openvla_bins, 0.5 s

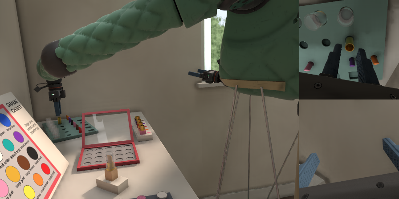R 270 -162 1442, -80 -25 54, 59 -21 78, 110. L -471 68 1260, 5 98 20, -18 -19 97, 27. Base. Camera 1155, -5 -98 -20

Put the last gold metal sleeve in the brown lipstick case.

128 128 128 128 128 128 255 128 141 132 128 128 127 62 128 128 128
